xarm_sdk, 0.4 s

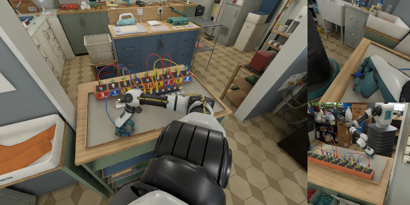R 319 -351 11, -31 19 -93, 64 77 -6, 8, tips 17 30 107, 18 64 108, 6 43 72, -10 40 65, -22 40 56. Base. Head -64 45. Camera 35 -79 644, 30 -63 -72, -90 -44 2
arm.set_servo_cartesian([319.5, -351.4, 11.2, -176.6, -20.9, 139.1])
arm.set_gripper_position(73)
arm.move_thumb(17.3, 30.3, 106.6)
arm.move_index(17.7, 63.7, 107.9)
arm.move_middle(6.2, 43.3, 72.2)
arm.move_ring(-10.0, 40.5, 64.6)
arm.move_little(-21.7, 39.5, 56.2)
base.move(0.0, 0.0, 0.0)
head.move(-64.1, 45.0)

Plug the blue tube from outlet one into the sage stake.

arm.set_servo_cartesian([317.9, -349.5, 9.0, -176.6, -20.9, 139.1])
arm.set_gripper_position(75)
arm.move_thumb(17.1, 30.1, 106.7)
arm.move_index(17.5, 64.2, 108.0)
arm.move_middle(5.7, 43.2, 73.7)
arm.move_ring(-10.1, 40.8, 65.3)
arm.move_little(-21.2, 39.4, 59.1)
